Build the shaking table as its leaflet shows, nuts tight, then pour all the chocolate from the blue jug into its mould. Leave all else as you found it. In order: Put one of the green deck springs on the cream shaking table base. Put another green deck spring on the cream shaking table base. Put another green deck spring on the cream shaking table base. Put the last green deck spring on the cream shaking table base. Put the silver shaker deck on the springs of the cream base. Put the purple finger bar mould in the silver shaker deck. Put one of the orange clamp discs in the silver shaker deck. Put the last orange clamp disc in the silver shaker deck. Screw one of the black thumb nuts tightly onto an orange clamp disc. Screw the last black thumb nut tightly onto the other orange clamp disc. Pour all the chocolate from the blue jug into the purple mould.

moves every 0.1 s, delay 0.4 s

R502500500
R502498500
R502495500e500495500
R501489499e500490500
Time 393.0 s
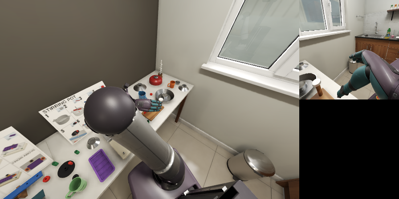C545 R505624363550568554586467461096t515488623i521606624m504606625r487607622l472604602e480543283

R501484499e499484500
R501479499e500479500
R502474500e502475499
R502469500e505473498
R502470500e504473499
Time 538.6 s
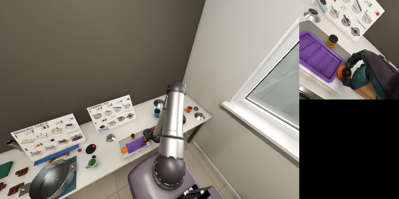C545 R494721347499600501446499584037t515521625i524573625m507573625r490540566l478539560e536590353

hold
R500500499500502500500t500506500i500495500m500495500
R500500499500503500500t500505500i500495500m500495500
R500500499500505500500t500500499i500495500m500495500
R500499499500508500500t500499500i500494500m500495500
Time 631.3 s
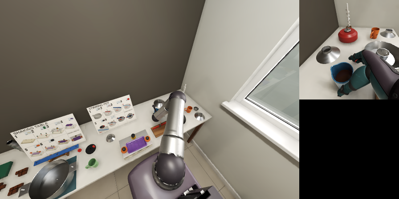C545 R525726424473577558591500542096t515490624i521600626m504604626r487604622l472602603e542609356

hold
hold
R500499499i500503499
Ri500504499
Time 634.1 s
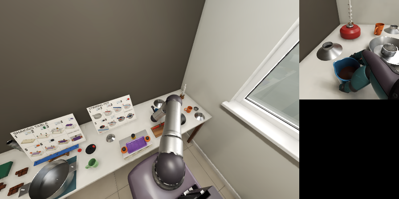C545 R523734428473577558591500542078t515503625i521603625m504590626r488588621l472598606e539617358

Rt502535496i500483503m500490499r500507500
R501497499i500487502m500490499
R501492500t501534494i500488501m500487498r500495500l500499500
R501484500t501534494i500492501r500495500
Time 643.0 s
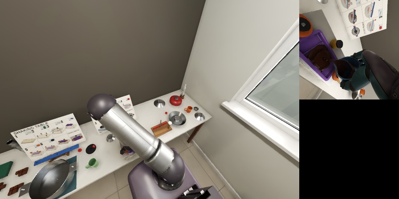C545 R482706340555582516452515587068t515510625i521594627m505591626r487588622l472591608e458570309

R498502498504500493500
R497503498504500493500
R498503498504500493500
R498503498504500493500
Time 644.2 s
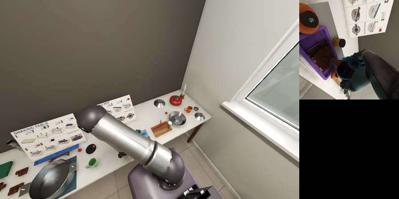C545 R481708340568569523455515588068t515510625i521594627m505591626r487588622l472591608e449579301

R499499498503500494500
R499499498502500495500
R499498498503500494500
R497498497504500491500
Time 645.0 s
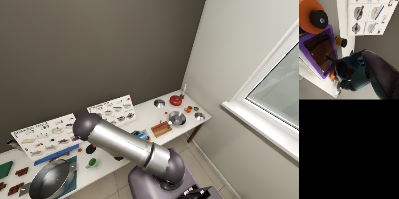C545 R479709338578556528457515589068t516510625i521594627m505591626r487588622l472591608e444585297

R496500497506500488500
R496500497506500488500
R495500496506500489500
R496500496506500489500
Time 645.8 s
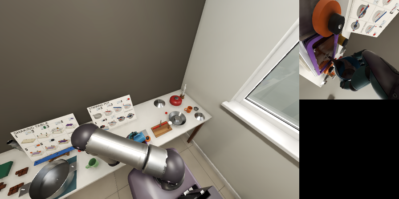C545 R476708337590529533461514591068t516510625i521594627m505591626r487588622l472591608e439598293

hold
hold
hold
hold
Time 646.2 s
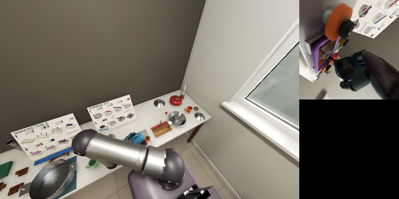C545 R474708336592515535463513592068t516510625i521594627m505591626r487588622l472591608e437605291

hold
hold
hold
hold
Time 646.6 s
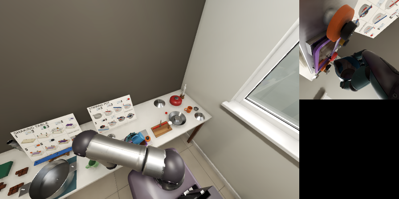C545 R474708336593513535463513592068t516510625i521594627m505591626r487588622l472591608e436606291

hold
hold
hold
hold
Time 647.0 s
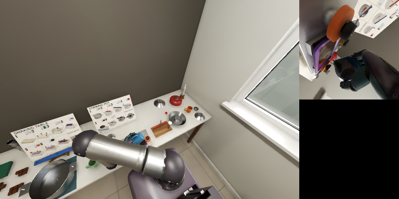C545 R474708336593513535463513592068t516510625i521594627m505591626r487588622l472591608e436606291

hold
hold
hold
hold
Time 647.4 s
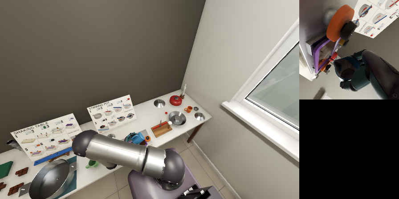C545 R474708336593513535463513592068t516510625i521594627m505591626r487588622l472591608e436606291

hold
hold
hold
hold
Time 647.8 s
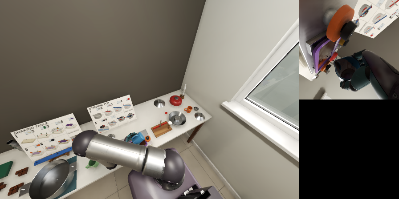C545 R474708336593513535463513592068t516510625i521594627m505591626r487588622l472591608e436606291

hold
hold
hold
hold
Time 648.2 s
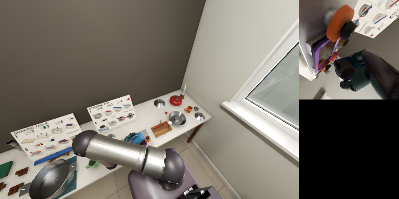C545 R474708336593513535463513592068t516510625i521594627m505591626r487588622l472591608e436606291

hold
hold
hold
hold
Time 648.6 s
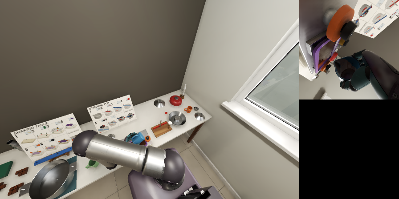C545 R474708336593513535463513592068t516510625i521594627m505591626r487588622l472591608e436606291

hold
hold
hold
hold
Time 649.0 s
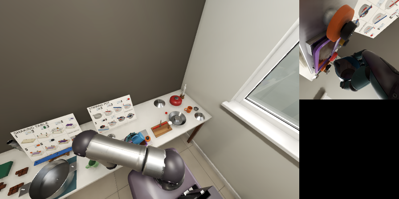C545 R474708336593513535463513592068t516510625i521594627m505591626r487588622l472591608e436606291

hold
hold
hold
hold
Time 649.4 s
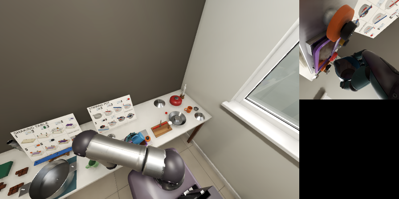C545 R474708336593513535463513592068t516510625i521594627m505591626r487588622l472591608e436606291

hold
hold
hold
hold
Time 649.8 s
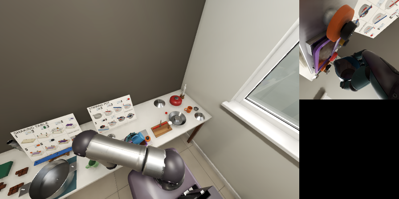C545 R474708336593513535463513592068t516510625i521594627m505591626r487588622l472591608e436606291

Rt499531494i500494501m499483499
hold
hold
hold
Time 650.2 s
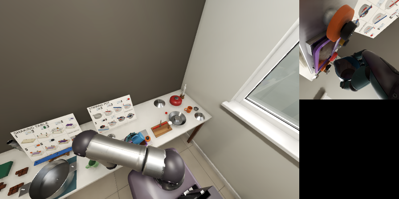C545 R474708336593513535463513592068t516510625i521594627m505591626r487588622l472591608e436606291

hold
hold
hold
hold
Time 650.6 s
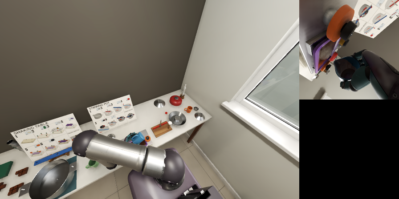C545 R474708336593513535463513592068t515510625i521594627m504591626r487588622l472591608e436606291

hold
hold
hold
hold
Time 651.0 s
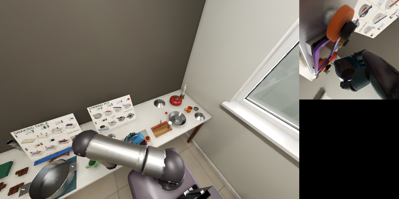C545 R474708336593513535463513592068t515510625i521594627m504591626r487588622l472591608e436606291

hold
hold
hold
hold
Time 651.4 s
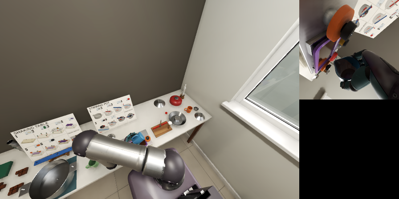C545 R474708336593513535463513592068t515510625i521594627m504591626r487588622l472591608e436606291

hold
hold
hold
hold
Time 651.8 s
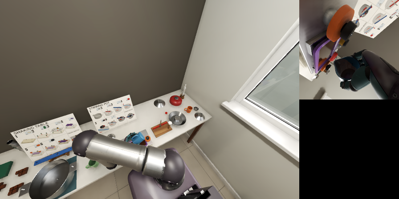C545 R474708336593513535463513592068t515510625i521594627m504591626r487588622l472591608e436606291

hold
hold
hold
hold
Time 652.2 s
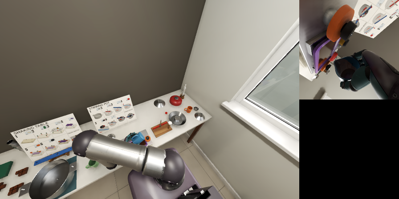C545 R474708336593513535463513592068t515510625i521594627m504591626r487588622l472591608e436606291

hold
hold
hold
R503496500498500504500
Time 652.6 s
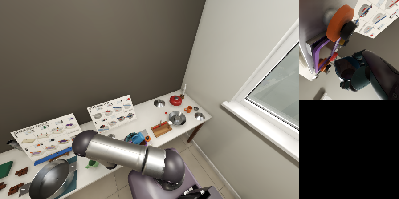C545 R474708336593513535463513592068t515510625i521594627m504591626r487588622l472591608e436606291

R505494501496500508500e504481501
R508494503493500514500
R511495505491500519500
R513496506489500524500
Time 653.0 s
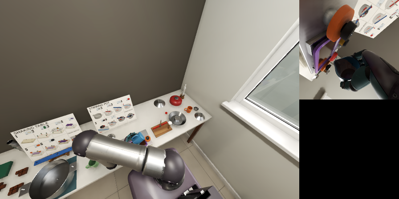C545 R474708336593514535463513592068t515510625i521595627m504591626r487588622l472591608e436605291

R514497507487500527500
R515499506486500529500
R515499506485500529500
R515494505485500529500
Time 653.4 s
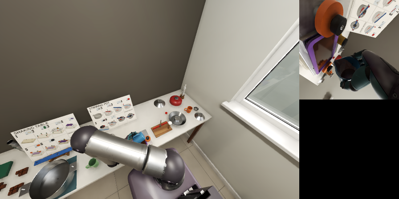C545 R476707337590529534461514591068t515510625i521595627m504591626r487588622l472591608e439597292

R515488505485500529500
R516485505485501529500
R515485505485501529500
R513487504485500529500
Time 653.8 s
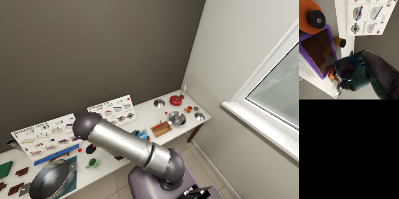C545 R479708340574561527456515589068t515510625i521594627m504591626r487588622l472591608e446582298

R511488505486500530500e586475559
R510490504486500530500e588482551
R509491504486500530500e587490543
R508494504486500530500e586498537
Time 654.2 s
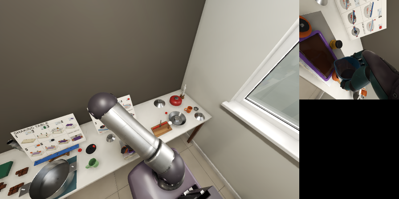C545 R484705341545589511451514586068t515510625i521594627m504591626r487588622l472591608e469565317

R506496503486500529500e585506533
R504498503490500521500e564508522
hold
R500498501
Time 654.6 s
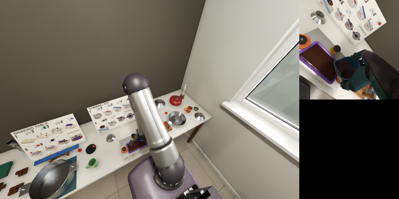C545 R485702341516599497447511584068t514510625i521594627m504591626r487588622l472591608e491561330

hold
hold
hold
Rt502531494i499494501r501500500
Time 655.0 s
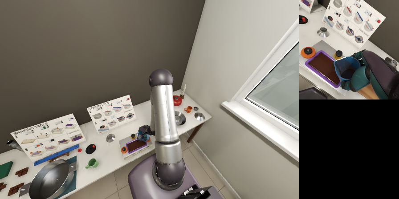C545 R486702342490598484444508583068t514510625i521594627m504591626r487588622l472591608e512562338

hold
hold
Rr500498500
hold
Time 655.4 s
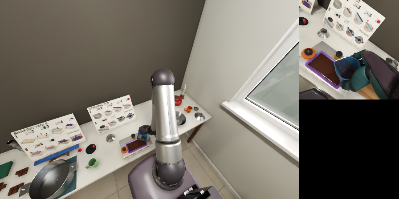C545 R486701342489598484444508583068t514510625i521594627m504591626r487588622l472591608e514562338

hold
Rr500500501
R501499500499500501500
R504496501497500506500
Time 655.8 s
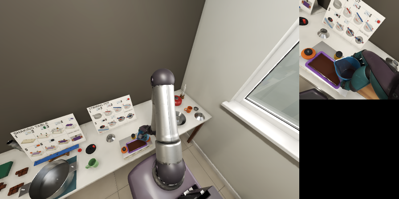C545 R486701342489598484444507583068t515510625i520595627m504591626r488588622l472591608e514562338

R508492503494500512500r500497499
R513488505491500519500
R517486508489500524500e587512495
R519485509488501526500r500501500e580517492
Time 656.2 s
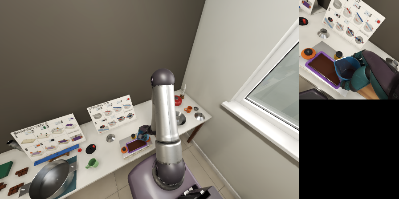C545 R486701342488598483444508583068t515510625i520595627m504591626r488589622l472591608e516562338

R521486513488504525500e563518492
R523489525491514520500e546516493
R526492540494525514500r500498500e533512493
R527495552498535508500
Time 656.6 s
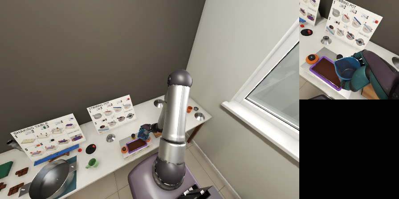C545 R489697344467591473443503582068t515510625i520595627m504591626r487588621l472591608e543566337

R527498558499540504500
R526499560500542501500t501531495i501494502r500501500
R526499561500542500500
R525499561500542499500
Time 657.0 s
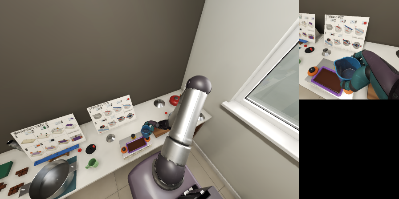C545 R495693354442578474459500591068t515510625i520595627m504591626r487588622l472591608e556570335

R525500562500543499500t501532494m501484499r500498500
R524501561500543498500
R524504561500543498500
R522512561500543499500r500502500
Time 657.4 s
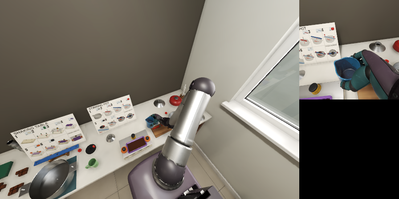C545 R504693376435576505507500600070t514509625i520598627m504590626r487589622l472591608e555571336

R521523560501542499500
R518537555500538499500
R516548548500534498500m500485499r500497500
R513554538500528499500
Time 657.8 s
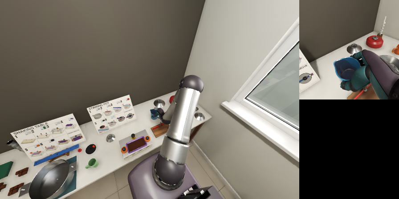C545 R514694400446576535555501583070t514509625i521597627m504590626r487587622l472591608e541573343

R510553529500522499500
R506546517500514499500t503532494r500503500
R503536507
R500521501r500501500
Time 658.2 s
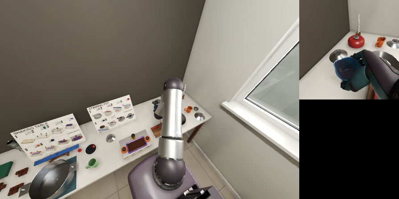C545 R521705418464576554583500555070t514509625i521597627m504590626r487589622l472591608e529583351

R500509499r501496500
hold
Rt504532495r500499500
Rr500503500
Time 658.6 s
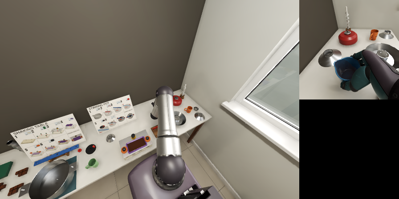C545 R524723426476576560593500537070t514509625i521597627m504590626r487590622l472591608e521603358

hold
Rt502533494i500492501r500501500
Rr500495500
R499498499
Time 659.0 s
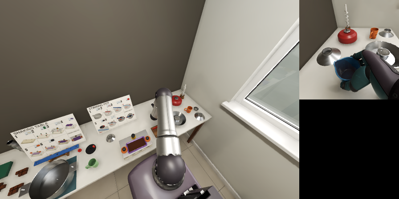C545 R524724426476576560593500537070t515509625i521597627m504590626r488587622l472591608e521604358

Ri500494501m500483498r500499500
Ri500494501r500503500
hold
Rr501500500
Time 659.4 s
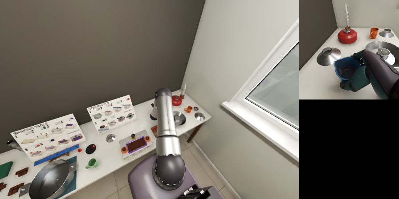C545 R524724426476576560593500537068t515510625i521594627m504591626r488587622l472591608e521604358

Rr500496500
hold
Rr500499500
Rt501532494r500502500
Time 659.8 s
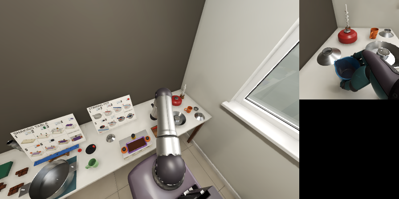C545 R523724426476576560593500537068t516510625i520594627m504591626r487589622l472591608e521604358

hold
Rr500500499
Rr500497500
hold
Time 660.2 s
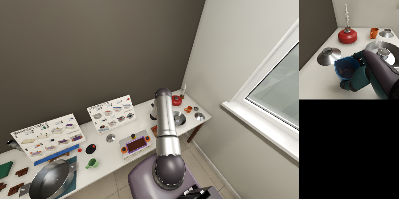C545 R523724426476576560593500537068t516510625i520594627m504591626r488587622l472591608e521604358

Rr500501500
hold
hold
hold
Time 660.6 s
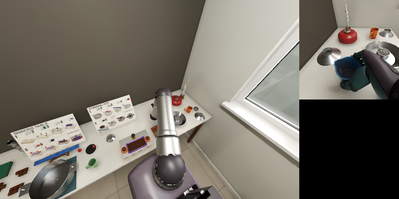C545 R523724426476576560593500537068t515510625i520594627m504591626r488588621l472591608e521604358

Rt500531494r500498500
hold
hold
R500500499r500502500
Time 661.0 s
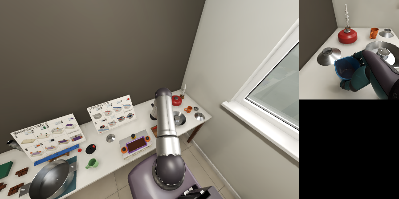C545 R523724426476576560593500537068t515510625i520594627m504591626r488589621l472591608e521604358

R500509499500499500500
R500518499500498500500
R500522499r500497500
R500521499500498500500
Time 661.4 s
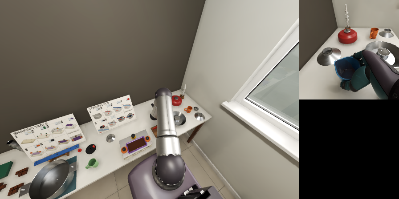C545 R523724426476576560593500537068t514510625i520594627m504591626r488588621l472591608e521604358

R500516499
R500511498t502531494r500502500
R500506498
hold
